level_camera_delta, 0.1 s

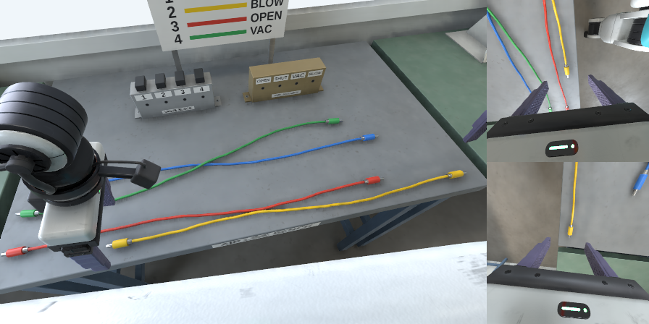R 507 402 275, 24 97 4, -19 0 98, 88. L -241 408 121, -24 97 -6, 22 0 -98, 103. Base. Head -7 57. Camera 500, 0 84 54, 100 0 0

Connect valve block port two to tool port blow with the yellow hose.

R498522505500500499460 L500516500500501500460 B500500500 E500499
